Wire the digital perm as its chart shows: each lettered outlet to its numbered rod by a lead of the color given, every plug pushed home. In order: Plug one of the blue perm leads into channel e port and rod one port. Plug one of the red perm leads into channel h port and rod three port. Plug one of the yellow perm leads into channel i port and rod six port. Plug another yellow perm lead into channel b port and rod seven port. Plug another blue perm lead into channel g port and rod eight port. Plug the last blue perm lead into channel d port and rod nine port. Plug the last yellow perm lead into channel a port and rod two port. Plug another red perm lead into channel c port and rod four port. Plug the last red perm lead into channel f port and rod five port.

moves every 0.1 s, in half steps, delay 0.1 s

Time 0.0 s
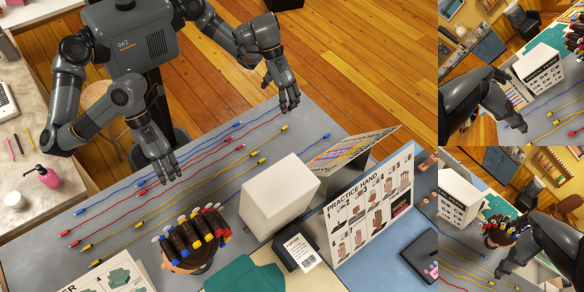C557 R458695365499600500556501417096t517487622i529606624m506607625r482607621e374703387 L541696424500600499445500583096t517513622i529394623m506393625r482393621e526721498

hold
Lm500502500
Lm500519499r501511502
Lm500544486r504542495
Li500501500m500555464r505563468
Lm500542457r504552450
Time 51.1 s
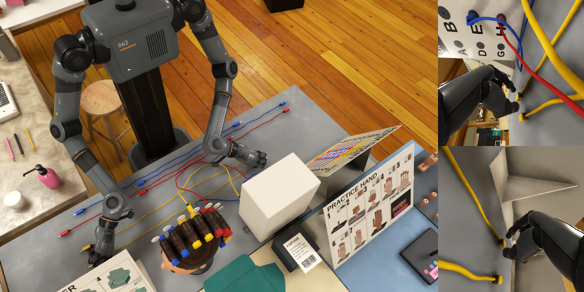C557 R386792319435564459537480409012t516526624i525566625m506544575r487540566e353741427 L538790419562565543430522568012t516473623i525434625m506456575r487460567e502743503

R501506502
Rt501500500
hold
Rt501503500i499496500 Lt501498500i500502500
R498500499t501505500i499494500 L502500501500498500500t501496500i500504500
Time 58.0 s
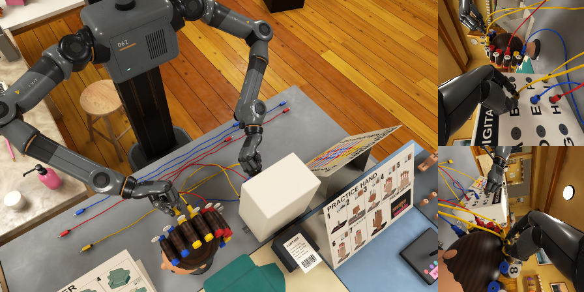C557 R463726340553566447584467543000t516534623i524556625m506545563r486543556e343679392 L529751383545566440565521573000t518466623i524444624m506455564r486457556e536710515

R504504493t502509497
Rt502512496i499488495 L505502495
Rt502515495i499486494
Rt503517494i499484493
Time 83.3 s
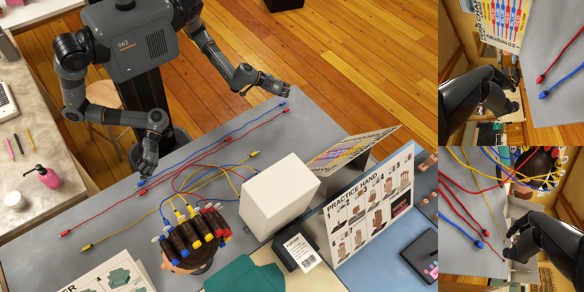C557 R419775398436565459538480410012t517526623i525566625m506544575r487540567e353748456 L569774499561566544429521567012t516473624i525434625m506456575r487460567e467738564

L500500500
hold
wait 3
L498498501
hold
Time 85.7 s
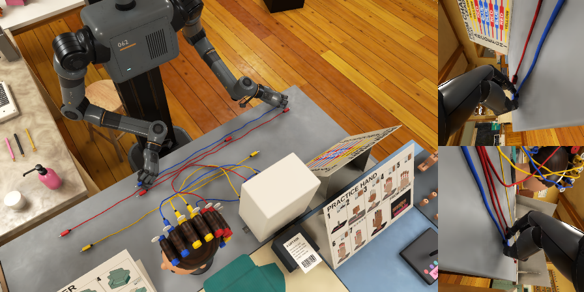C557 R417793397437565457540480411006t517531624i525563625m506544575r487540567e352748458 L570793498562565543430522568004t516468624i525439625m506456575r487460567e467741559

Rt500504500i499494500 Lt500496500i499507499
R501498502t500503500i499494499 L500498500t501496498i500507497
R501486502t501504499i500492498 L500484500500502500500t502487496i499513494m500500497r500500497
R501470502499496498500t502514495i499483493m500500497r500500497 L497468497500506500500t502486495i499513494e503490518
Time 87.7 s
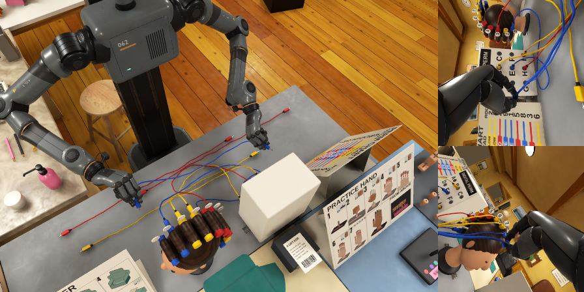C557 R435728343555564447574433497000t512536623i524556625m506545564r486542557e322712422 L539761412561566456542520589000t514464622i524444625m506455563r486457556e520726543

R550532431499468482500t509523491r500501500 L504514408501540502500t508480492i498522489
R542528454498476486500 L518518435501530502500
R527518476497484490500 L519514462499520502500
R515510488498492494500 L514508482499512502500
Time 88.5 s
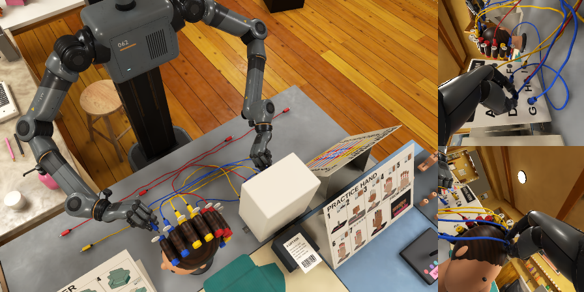C557 R445734332573556460565425513000t513536623i524556625m506545564r486543557e339721411 L541766395547567443563520575000t516466623i524444625m506455563r486457556e532716527

hold
Lt503489497
R500500500
hold
R502500499502500499500 L500498500500502500500
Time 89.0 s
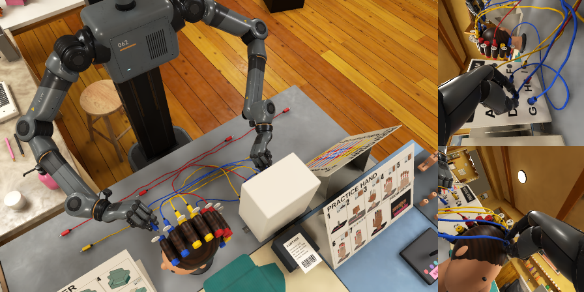C557 R445734332572556460565425512000t513536623i524556625m506545564r486543557e339721411 L541766395546567442564520574001t518467623i524443625m506455563r486457556e532715527

R507498494507506502500 L501498498500516500500
R510498489509512504500 L505496495498528501500
R510498489 L511496495498522501500t502488496i499512495
R506500492502502501500 L509498496t502486495i499514494
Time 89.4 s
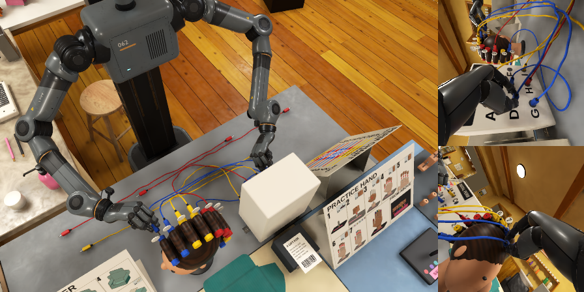C557 R447734330570559459567426506000t513536623i524556625m506545564r486543557e339720410 L541765394539566436573521566001t518467623i524443625m506455563r486457556e536709524

R505500495 L504500493t502488496i499512495
R503500495 L502498493t502490497i499510496
R504500493 L502498493
R506500492 L504500493
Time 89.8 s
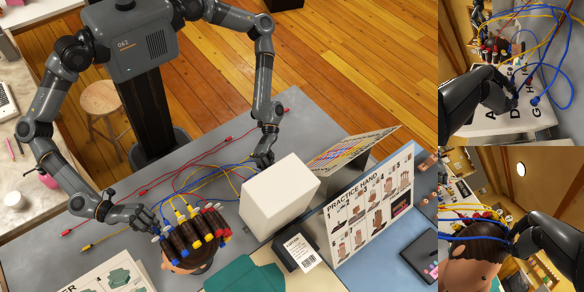C557 R448734329569559459567426505000t513536623i524556625m506545564r486543557e340720409 L542765393538567435574521564001t517466623i524443625m506455563r486457556e538706522

L506502492
R503502497 L506502492
R503502497 L507502494t503489497i499512496
Lt503486496i499514495
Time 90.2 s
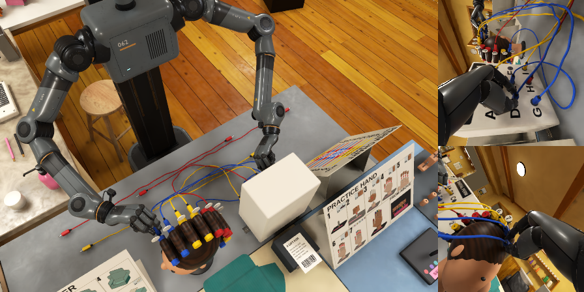C557 R448734328569559459567426505000t513536623i524556625m506545564r486543557e341720408 L543765392537567435574521564001t517466623i524443625m506455563r486457556e538705520

L505502495t503484495i499516494
Lt503482494i499518492
Rt510523491 Lt503479493i499520491
L505502497t503477491i498522489
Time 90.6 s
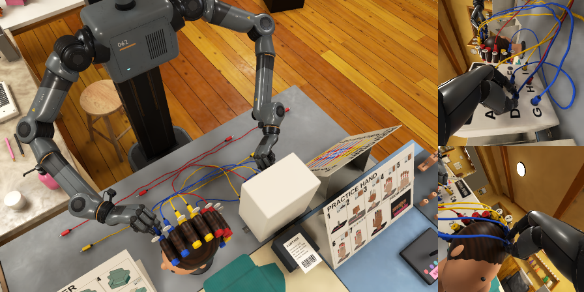C557 R448734328569559459567426505000t514536623i524556625m506545564r486543557e341720408 L543765392537567435574521564000t517466623i524444625m506455563r486457556e538705520

R503502495 L501500502
R503502495 L497500505
L495504503t506478492
Lt507486495i499515493
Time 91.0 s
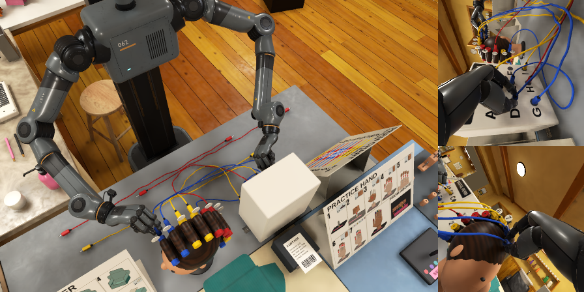C557 R448734328569559459567426505000t515535623i524556625m506545564r486543557e341720408 L542765393537567436574521564000t514465622i524444625m506455563r486457556e538705521

L499502496t506491498i499510496
L502502493
L504502493
L507502494i499510496
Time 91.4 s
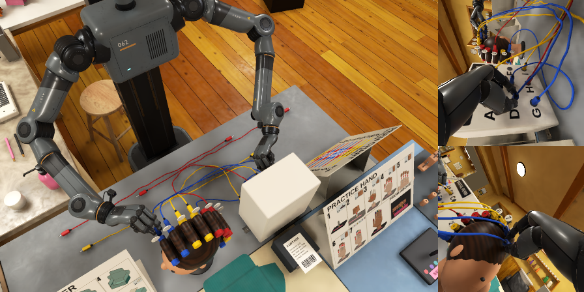C557 R448734328569559459567426506000t515535623i524556625m506545564r486543557e341720408 L542766392537566435574521564001t516466623i524443625m506455563r486457556e538706521

hold
Lt503487496i499512495
Lt503484495i499514494
Lt504482494i499516493
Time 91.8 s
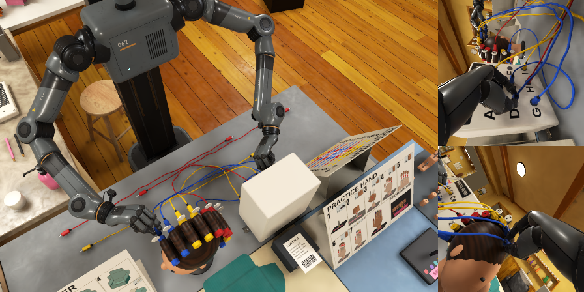C557 R448734328569559459567426506000t515535623i524556625m506545564r486543557e341720408 L542766392537567435574521564001t517467623i524444625m506455563r486457556e538706520

Rt507523490 L503500497t504479492i498519491
L501500502t504477491i498521490
L497498505t505477491
L499498504t505481493i498518492
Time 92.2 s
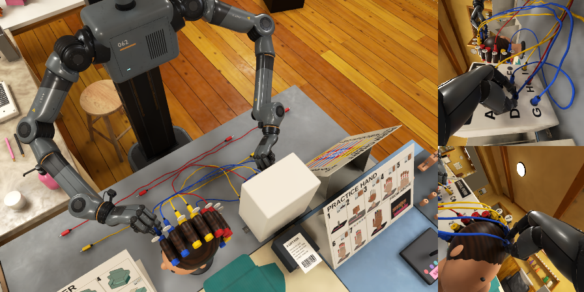C557 R448734328569559459567426506000t515535623i524556625m506545564r486543557e341720408 L542765392537567435574521564000t515465623i524444625m506455563r486457556e538706521

L503496503t506489497i499512496
L504496499t506491498i499510497
L505498495i499511496
L504500493t503490497
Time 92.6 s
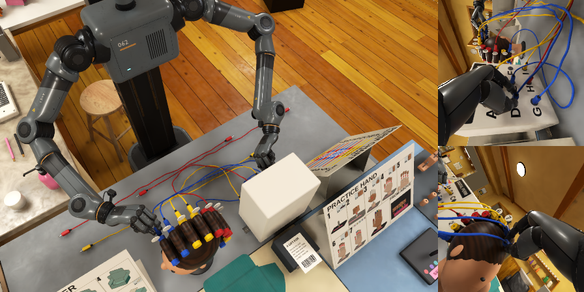C557 R448734328569559459567426506000t515535623i524556625m506545564r486543557e341720408 L543765392537566435574521564001t517466623i524443625m506455563r486457556e538705521

L505504495
Lt502488496i499512495
Lt502486495i499514494
Lt503484494i499516493
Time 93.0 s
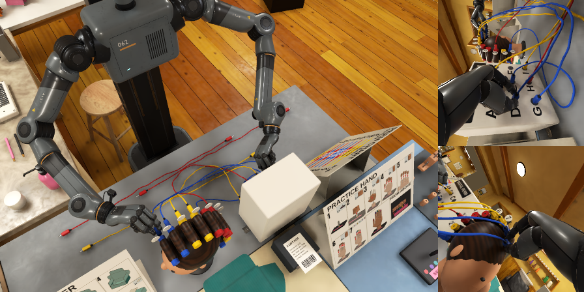C557 R448734328569559459567426506000t515535623i524556625m506545564r486543557e341720408 L543765392537567435574521564001t517466623i524443625m506455563r486457556e538705520

Lt503482494i499518492
L503500497t503478492i498521490
L500500500t504478491i498522489
L497500503
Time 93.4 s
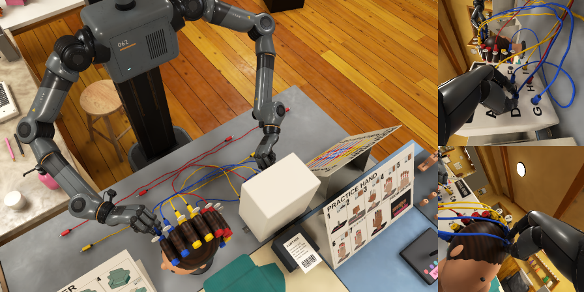C557 R448734328569559459567426506000t515535623i524556625m506545564r486543557e341720408 L543765392537567435574521564000t516466623i524444625m506455563r486457556e538705520

L494502502
L494500500t506486495i499516493
L497500495t505492498i499510496
L502500493t505491498
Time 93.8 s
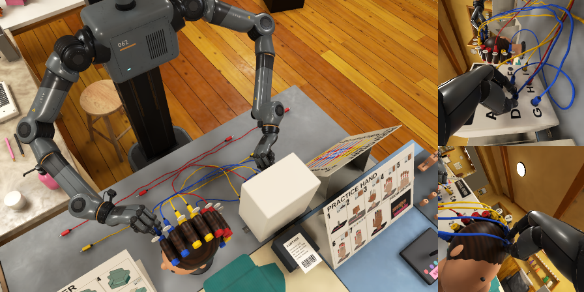C557 R448734328569559459567426506000t515535623i524556625m506545564r486543557e341720408 L542765392538567435574521564000t515465622i524444625m506455563r486457556e538705521

L504500493
L505502495
Lt503488497i499511496
L503502495t503485495i499513495
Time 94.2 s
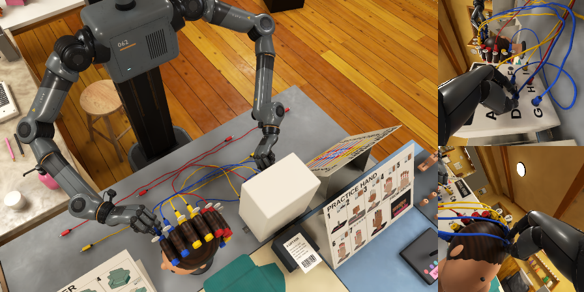C557 R448734328569559459567426506000t515535623i524556625m506545564r486543557e341720408 L542765392537567435574521564001t517467623i524444625m506455563r486457556e538705520

Lt503483495i499515494
Lt503481493i499518492
Rt507523491 L503502497t503478492i498521490
L501500502t504477491i498522489
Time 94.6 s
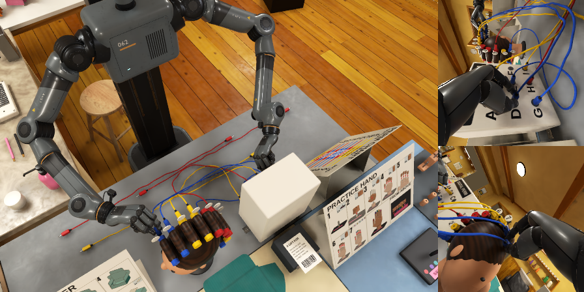C557 R448734328569559459567426506000t515535623i524556625m506545564r486543557e341720408 L542765391537567435574521564000t516466623i524444625m506455563r486457556e538705520

L497500505
L500506506
L505508505t506485495i499515493
L506504500t505491498i499510497
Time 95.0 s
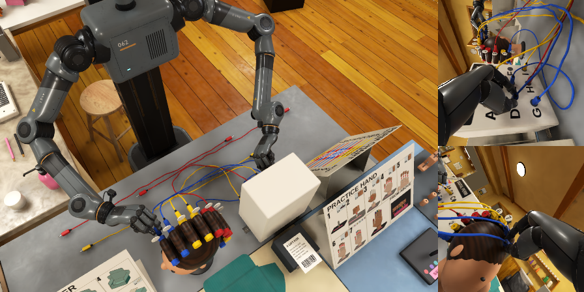C557 R448734328569559459567426505000t514536623i524556625m506545564r486543557e341720408 L542765393537567435574521564000t515465623i524444625m506455563r486457556e538706521

L505502497
L505502495
L505502495i499511496
hold
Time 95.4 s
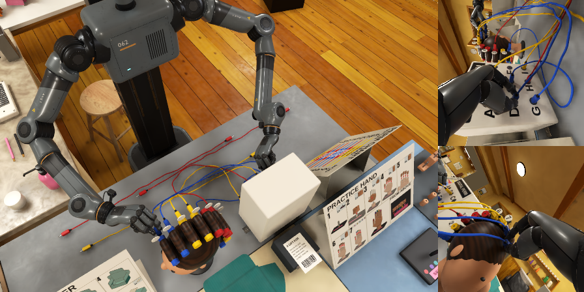C557 R448734328569559459567426505000t514536623i524556625m506545564r486543557e341720408 L543766392537567435574521564001t517466623i524443625m506455563r486457556e538705520

hold
L501502498
hold
L502500499
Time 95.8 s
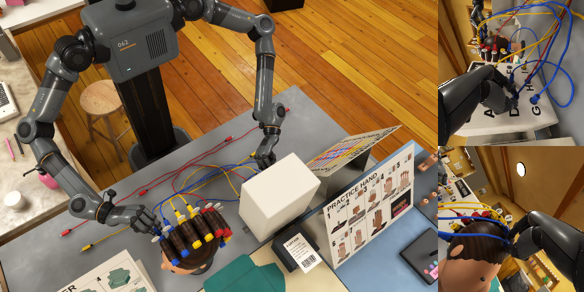C557 R448734328569559459567426506000t514536623i524556625m506545564r486543557e341720408 L543766392537567435574521564001t517466623i524443625m506455563r486457556e538705520

L504500499
R503502497 L505502495
R505502495 L508502490
R504502493 L510502489t503487495i499513494
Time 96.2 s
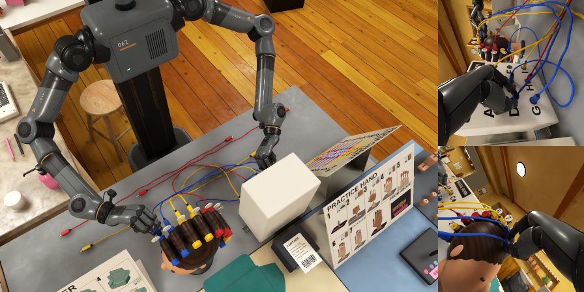C557 R448734328569559459567426506000t514536623i524556625m506545564r486543557e341720408 L544766391537567435574521564001t517466623i524443625m506455563r486457556e538705519

R506504490 L510502489t504484494i499515493
R507504488 L511504489t504482493i499518492
R509506487 L511504489t504480493i498520491
R510506485 L513504488t504479492i498522490
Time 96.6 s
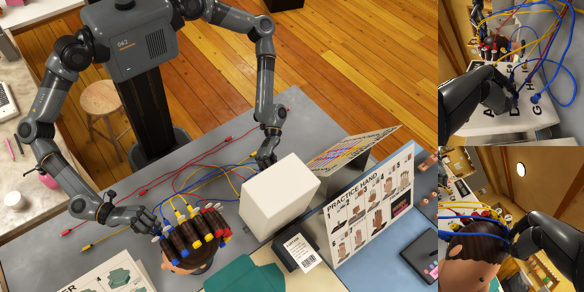C557 R449734327570559459567426506000t514535623i524556625m506545564r486543557e342720407 L544766390537567435574521564000t517465623i524443625m506455563r486457556e538705517

R511508480 L516506483t504478492
R513508478 L518506481
R513508480 L520506480t504479492
R513508480501502502500 L520508480
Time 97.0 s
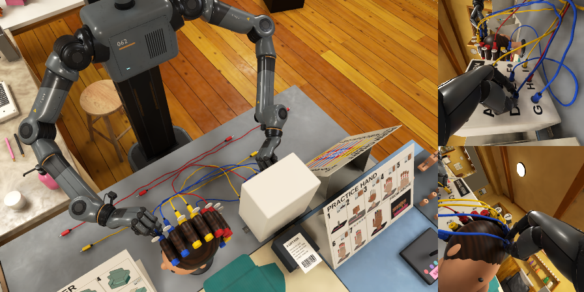C557 R449734326570559459567426506000t515535623i524556625m506545564r486543557e344720406 L545766389537566435574521564000t517465623i524443625m506455563r486457556e538705516

R513510478 L518508483
R513510478t505523491 L518508483
R511510480 L517508485
R509508485 L512506491
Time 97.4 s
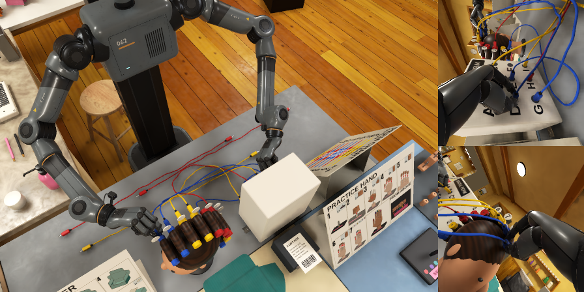C557 R449734326569559459567426506000t514535623i524555625m506545564r486543557e344719406 L545766389537567435574521564000t517464623i524443625m506455563r486457556e538705515

R506506490 L509506494
R506506490 L509506494
hold
hold
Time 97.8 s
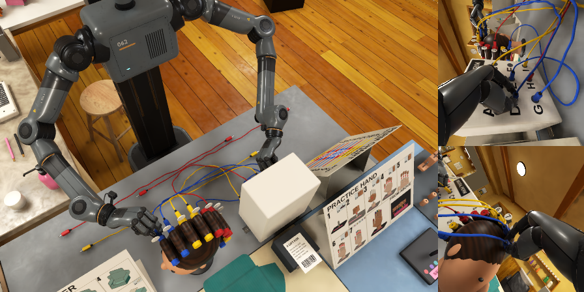C557 R449734326569560459567426506000t513535623i524555625m506545564r486543557e343719406 L545766389537566435574521564000t516464622i524443625m506455563r486457556e538705516

R501504498 L504502499
R497500503t505518494i499483492 L501500502t503485495i499518493
R499500502t502506499i500494498 L501500502t501495499i499506498
Rt501499500i500501500 Lt500501500i500499500
Rt501499500i500501500
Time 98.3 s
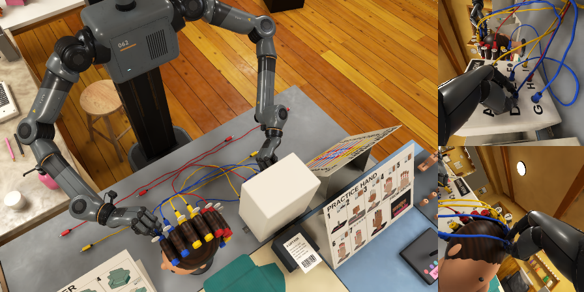C557 R449734326569560459567426505000t513535623i524556625m506545564r486543557e342719407 L545766389537567435574521564000t516465623i524442625m506455563r486457556e538705517

R497498503t501498500i500501500 L499498504t500502500i500499500
R483484513t501498500i500501500 L493484519t501503500i500499500
R462464522500502500500 L484464533500498500500t501502500i500500499
R447436533497514505500t501494500i501508499m500499504r500499503 L477440547501486502500t501506500i501495498m500501503r500501503
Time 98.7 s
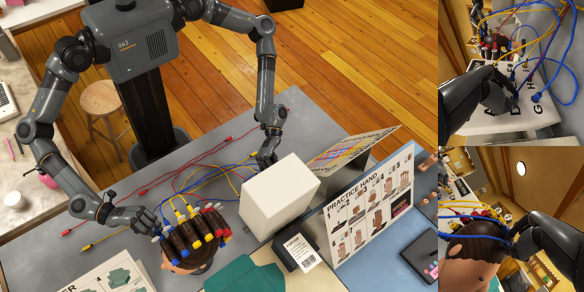C557 R448733327569560459567426505003t513532623i525559625m506545564r486543557e340718408 L544765391537567436574521564004t516467623i525438626m506455563r486457556e538704519

R442426538494528510500t502495500m500500506r500499505 L475424552499472502500m500500506r500501505
R438454533489536511500t502496500m500500506r500499505 L479420545497460503500t500504501i500495500m500500506r500500506
R433498522480542510500t502498500m500500506r500499505 L491424536497454503500t500502501m500500506r500501506
R426536509475544507500i500500501m500500505r500499504 L496428530497450503500m500500505r500501505
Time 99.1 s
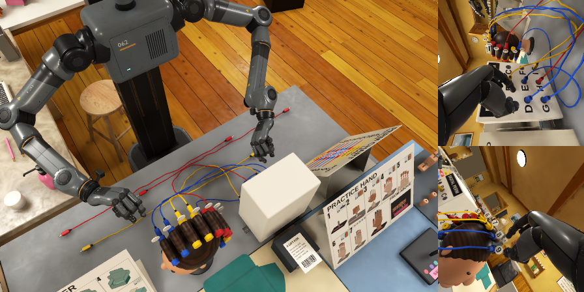C557 R435721334557561445572430496011t515527623i525566624m506544569r487542561e325711417 L540750401547567443560523576011t517472623i525434624m506456569r487458561e535707534

R421560505475546507500m500500504r500499504 L495430526495450505500m500501504e475538515
R416572504480548510500r500499503 L493432527493450506500m500500503r500501502
R417576506485548514500 L493440529495450503500
R424574504496548516500e543558590 L489464530497450503500m500500501
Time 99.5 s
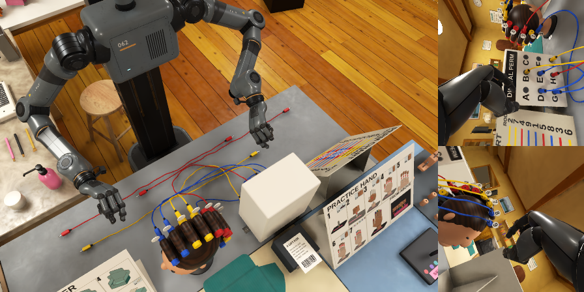C557 R418730335531552421572433484012t516526623i525566625m506544574r487541566e327730441 L540735409562568460528528592012t517473624i525434625m506456574r487459566e530715538

R432574501505548517500e523528556 L484492527497450503500
R439570497515544519500e499502521 L477530523501450502500
R445566496522542519500e488490493 L469564523504450501500
R450562497524542519500e489488476 L465588524508450498500
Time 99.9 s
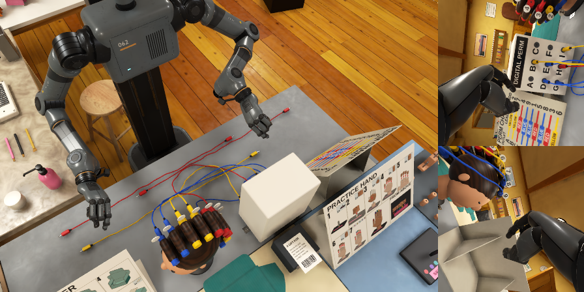C557 R400747335492557418570445454012t516526623i525566625m506544574r487540567e331736453 L537735417571570487489529595012t517473624i525434625m506456575r487460566e521729530

R454560498525542518500e501496471 L465600524509450496500
R455560495527542518500 L466606521511452495500
R455564493525540518500 L470608520511454495500e445544448
R456564491522538519500 L482594517510456497500e453532455
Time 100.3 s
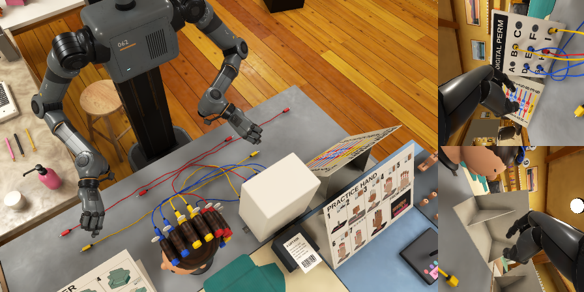C557 R389758335464566434559462429012t516526623i525566625m506544574r487540567e332736449 L531753423572568514460525588012t517473624i525434625m506456575r487460566e512738523

R458560490517538518500 L494578516506462498500e459524461
R464548489510532514500 L504556515504470499500
R475538490505522511500 L509538512502478499500
R485524491502514508500 L510520508500486500500
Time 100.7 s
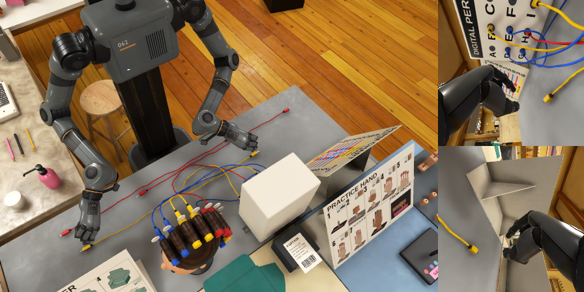C557 R379771333441567455542477412012t516526623i525566625m506544574r487540567e339741444 L529770427566566537437522574012t517473624i525434625m506456575r487460566e504743516

R490516494501508504500 L507510504500492500500
R495508497501504502500 L502504501
R498502499 L502502501
R499500498
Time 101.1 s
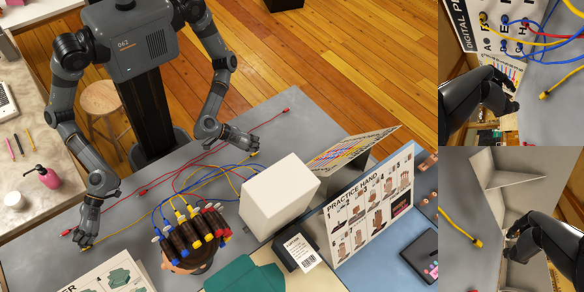C557 R376775332435565460536480409012t516526623i525566625m506544574r487540567e342742442 L530773428563566541431522569012t517473624i525434625m506456575r487460566e502744514

hold
R500500500
hold
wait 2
R498526501500502500500 L499526498
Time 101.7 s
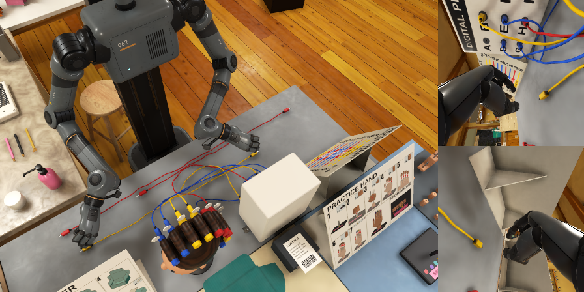C557 R376775332435565460536480409012t516526623i525566625m506544574r487540567e343742442 L530773428563566541431522570012t517473624i525434625m506456575r487460566e502744514

R498554499501504502500 L499554496500498500500
R498570499501504502500 L499572496
R499572498 L501574496
R498560501500502500500 L499562498500500500500
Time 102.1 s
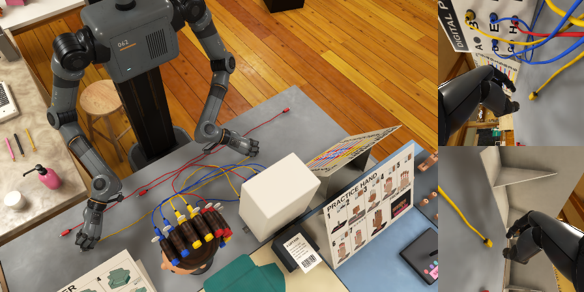C557 R376784332434565462534480408012t516526623i525566625m506544574r487540567e345743442 L530782428562566542431522569012t517473624i525434625m506456575r487460566e500745513

R498540501 L500540500
R501522502 L500520500
hold
hold
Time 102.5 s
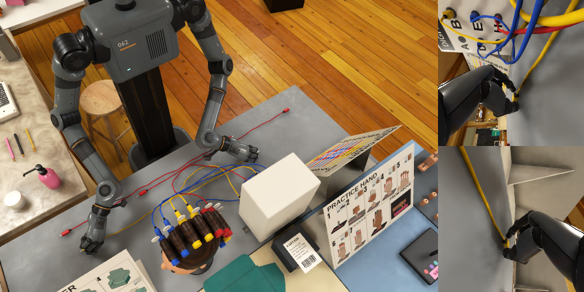C557 R375794332433564462533480408012t516526623i525566625m506544574r487540567e348744441 L530792427563565542431522569012t516473624i525434625m506456575r487460566e498746511

Rt501500501
Rt501501501i500496500 Lt502497500i500502500
R499500498500498500500t501504501i500494500 Lt501495500i499504500
R499500498t501505500i500493500 L500500500500498500500t501495500
Rt501506500i500493500 L500498500t501495500i500505500
